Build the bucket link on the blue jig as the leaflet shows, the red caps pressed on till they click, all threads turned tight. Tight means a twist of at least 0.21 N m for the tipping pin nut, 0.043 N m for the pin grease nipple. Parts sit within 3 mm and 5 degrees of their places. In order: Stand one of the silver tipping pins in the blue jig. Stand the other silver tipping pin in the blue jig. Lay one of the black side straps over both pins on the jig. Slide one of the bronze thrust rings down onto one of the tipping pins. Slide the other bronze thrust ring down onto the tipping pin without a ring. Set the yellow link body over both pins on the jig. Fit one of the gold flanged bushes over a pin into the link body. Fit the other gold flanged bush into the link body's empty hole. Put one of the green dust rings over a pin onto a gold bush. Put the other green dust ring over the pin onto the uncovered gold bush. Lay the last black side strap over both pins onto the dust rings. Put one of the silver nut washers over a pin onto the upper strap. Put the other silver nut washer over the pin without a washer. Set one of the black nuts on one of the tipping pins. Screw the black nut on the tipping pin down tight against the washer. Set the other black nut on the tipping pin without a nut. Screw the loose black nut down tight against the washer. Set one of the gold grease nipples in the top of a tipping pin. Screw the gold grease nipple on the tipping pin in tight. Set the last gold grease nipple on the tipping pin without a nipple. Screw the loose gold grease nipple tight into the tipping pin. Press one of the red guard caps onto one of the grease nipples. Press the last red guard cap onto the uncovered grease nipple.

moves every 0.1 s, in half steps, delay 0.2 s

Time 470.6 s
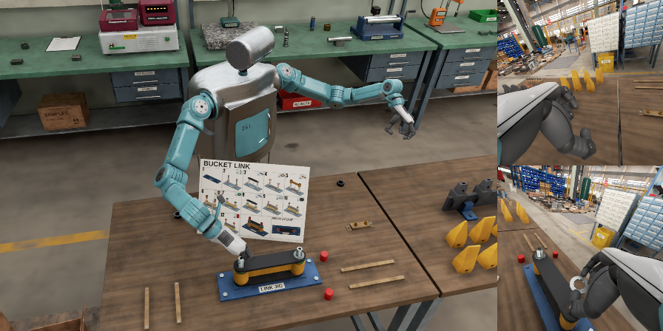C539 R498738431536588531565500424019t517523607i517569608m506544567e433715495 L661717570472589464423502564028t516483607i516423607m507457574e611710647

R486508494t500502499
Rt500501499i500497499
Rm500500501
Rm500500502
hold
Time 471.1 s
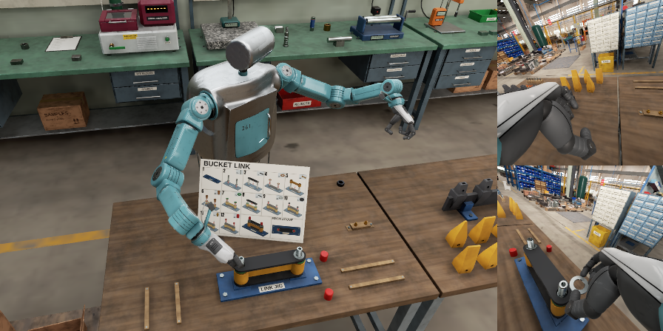C539 R493741429536589530564500423019t517523607i517569608m506544565e431715496 L661717570472589464423502564028t516483607i516423607m507457574e611710647

hold
R508502506501500499500
R517508515503500497500
R525514520503500497500
R528516523503500497500
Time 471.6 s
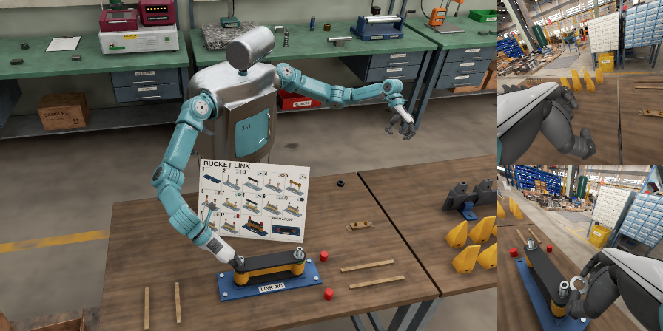C539 R495742430536588531564500423019t517523607i517569608m506544567e431716496 L662717570472589464423502564028t516483607i516423607m507457574e611710647

R522518517503500497500
R511516509
R503510503
hold
hold
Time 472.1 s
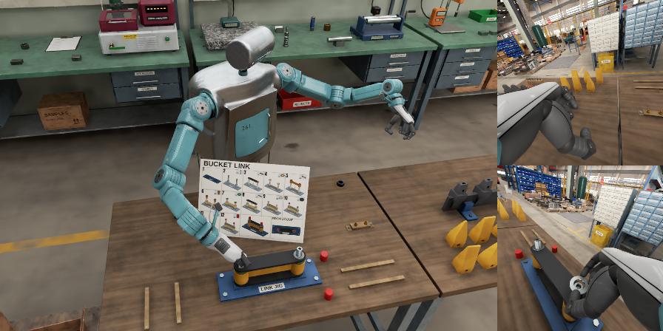C539 R499746434538587532564501423019t517523607i517569608m506544567e432719498 L662717570472589464423502564028t516483607i516423607m507457574e611710647

hold
hold
R500502500
R500506500
R500508500
R500508500
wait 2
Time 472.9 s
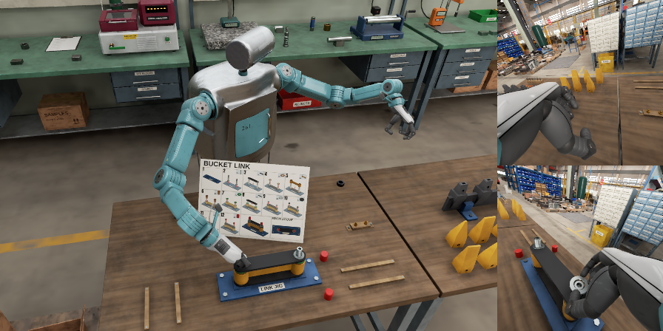C539 R499747434538587532564500423019t517523607i517569608m506544567e432720498 L662717570472589464423502564028t516483607i516423607m507457574e611710647

hold
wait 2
R500506500
R500514500
R500526500
R500532500
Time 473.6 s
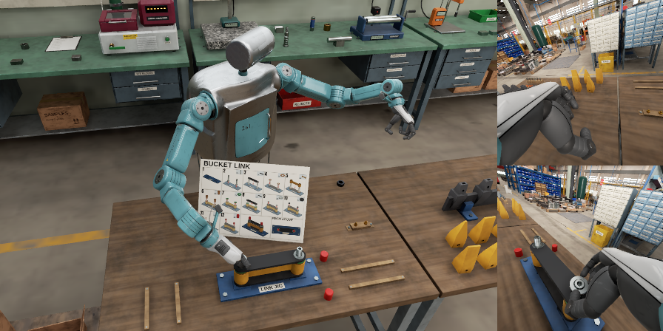C539 R499749434538587532564501423019t517523607i517569608m506544567e432720498 L662717570472589464423502564028t516483607i516423607m507457574e611710647

R500530500
R500522500
hold
R500504500
hold
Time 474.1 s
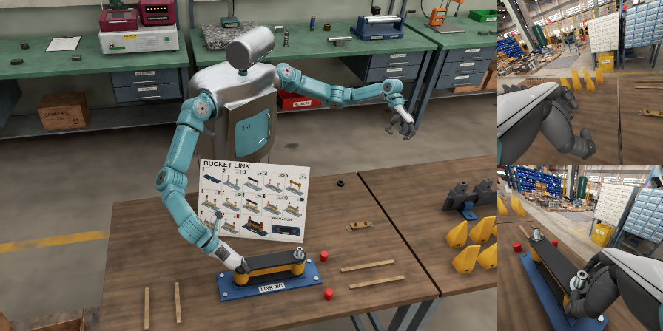C539 R499755434538587532564501423019t517523607i517569608m506544567e433722499 L661717570472589464423502564028t516483607i516423607m507457574e611710647

hold
Ri500498500
Rt500500501i500499500
Rt500499500i500501500
Rt500498500i500502500
Rt500497500i500503500
Rt499496500i499504500
Rt498494500i499508500m500500503
Rt497494500i499508500m500500505
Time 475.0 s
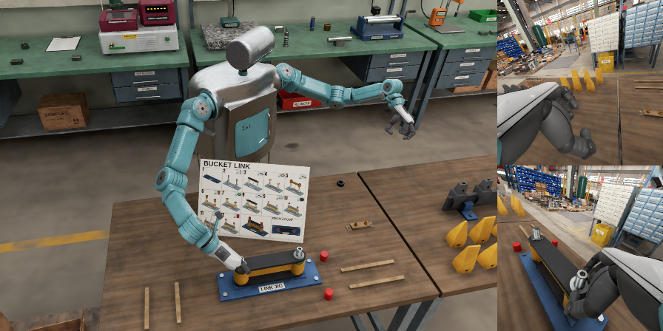C539 R499755434538587532564501423023t517520607i517571607m506544567e433722500 L661717570472589464423502564028t516483607i516423607m507457574e611710647

Ri499507500m500500505
Rm500500504
R497496497t501501499i500501500
R493486493i500500501
R486468488t501502499i500498500
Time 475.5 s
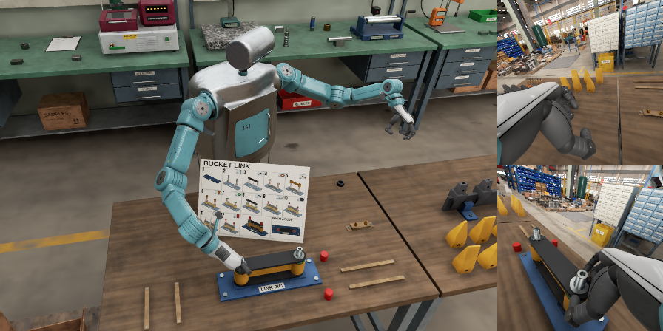C539 R499755434538587532564501423032t515515607i516579607m506544573e433722499 L661717570472589464423502564028t516483607i516423607m507457574e611710647

R481452483i500498500
R475442480i500498500
R475440477
R478450480
R485464487
